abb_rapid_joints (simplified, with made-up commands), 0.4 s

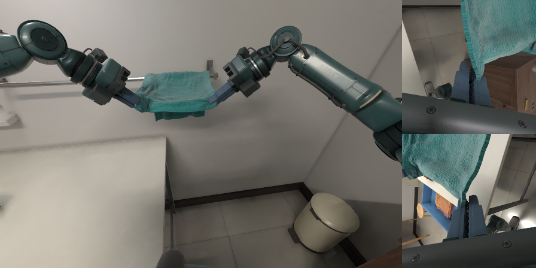R joints 84 45 -61 90 -66 75 22, 521 -115 1140, 12 73 -67, 43 -65 -63, 3. L joints 106 44 -90 92 121 -63 28, 523 85 1137, 18 -64 -74, -37 -74 55, 3. Torso joints 394. Base. Camera 115 -14 1336, 79 -12 -60, -15 -99 0
T_ROB_R: MoveAbsJ [84.2,45.2,-61.0,89.6,-66.2,75.5,22.5], v10, fine, tool0;
T_ROB_R: g_MoveTo 3.1;
T_ROB_L: MoveAbsJ [106.1,43.7,-90.5,91.7,121.1,-62.7,27.5], v10, fine, tool0;
T_ROB_L: g_MoveTo 3.3;
Set_torso [393.7];
Set_base [0.0,0.0,0.0];

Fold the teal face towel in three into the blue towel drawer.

T_ROB_R: MoveAbsJ [91.4,42.6,-59.4,85.3,-61.3,83.5,28.7], v200, fine, tool0;
T_ROB_R: g_MoveTo 1.8;
T_ROB_L: MoveAbsJ [112.4,40.5,-87.9,86.1,126.4,-73.4,32.7], v200, fine, tool0;
T_ROB_L: g_MoveTo 2.0;
Set_base [-0.2,0.0,0.0];
